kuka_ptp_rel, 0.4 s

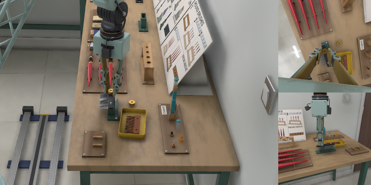R joints 37 39 108 0 33 167, 616 -446 87, 0 0 -100, -41 -91 0, 25. Torso joints 109. Base. Camera -917 -413 1136, 82 -8 -57, -6 -100 5

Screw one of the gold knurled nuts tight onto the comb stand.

PTP_REL {A1 -0.10, A2 0.07, A3 -0.24, A4 -0.39, A5 0.44, A6 -22.45}
GRIP(40.4)
